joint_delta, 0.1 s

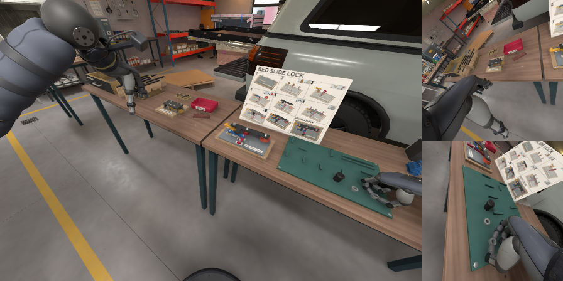R joints 126 122 -114 106 92 -70 -29, 333 -563 -2, -1 0 -100, 97 25 0, 5, tips 18 32 106, 18 60 108, 7 43 71, -10 40 63, -21 39 56. L joints 99 43 -63 98 71 -99 49, 573 203 248, 0 0 -100, -100 0 0, 96, tips 15 12 123, 21 -106 124, 4 -106 125, -13 -107 122, -28 -104 102. Torso joints 620. Base. Camera 134 -5 452, 75 -5 -66, -6 -100 0

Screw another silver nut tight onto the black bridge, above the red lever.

R497495517502505488506495t501503498i501495498m500500498r500500498l500500498 B500500500
